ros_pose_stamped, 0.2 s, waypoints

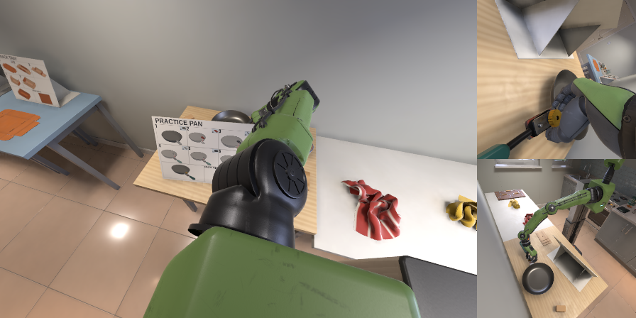R 145 -734 70, 15 -35 -92, 84 54 -7, 43, tips 15 18 124, 24 75 125, 7 75 125, -10 40 66. Base. Head -74 56. Camera 69 -69 702, 15 -54 -83, -96 -27 0
pose: {position: {x: 0.1447, y: -0.7342, z: 0.0703}, orientation: {x: 0.461, y: 0.866, z: -0.123, w: 0.151}}
gripper: {position: 0.0427}
thumb: {thumb_x: 0.0146, thumb_y: 0.0177, thumb_z: 0.1243}
index: {index_x: 0.0236, index_y: 0.0754, index_z: 0.1251}
middle: {middle_x: 0.0065, middle_y: 0.0753, middle_z: 0.1248}
ring: {ring_x: -0.0102, ring_y: 0.0403, ring_z: 0.0659}
base: {forward: 0.0000, left: 0.0000, turn_left: 0.000}
head: {pan: -1.300, tilt: 0.970}

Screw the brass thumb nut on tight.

pose: {position: {x: 0.1446, y: -0.7344, z: 0.0703}, orientation: {x: 0.462, y: 0.866, z: -0.123, w: 0.150}}
gripper: {position: 0.0347}
thumb: {thumb_x: 0.0146, thumb_y: 0.0227, thumb_z: 0.1243}
index: {index_x: 0.0236, index_y: 0.0714, index_z: 0.1251}
middle: {middle_x: 0.0065, middle_y: 0.0713, middle_z: 0.1248}
ring: {ring_x: -0.0101, ring_y: 0.0403, ring_z: 0.0660}
base: {forward: 0.0001, left: 0.0000, turn_left: 0.000}
